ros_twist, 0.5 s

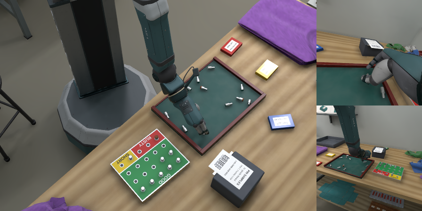R 657 215 41, 23 42 -88, 97 -17 17, 13, tips 15 26 124, 16 66 126, 6 43 74. Camera 1164 -145 1133, -50 19 -84, 38 93 -1

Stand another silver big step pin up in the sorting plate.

twist: {linear: {x: -0.010, y: 0.008, z: 0.001}, angular: {x: -1.35, y: -0.53, z: 1.13}}
gripper: {position: 0.011}
thumb: {thumb_x: -0.001, thumb_y: 0.001, thumb_z: 0.000}
index: {index_x: 0.000, index_y: 0.000, index_z: 0.000}
middle: {middle_x: 0.000, middle_y: 0.000, middle_z: -0.002}
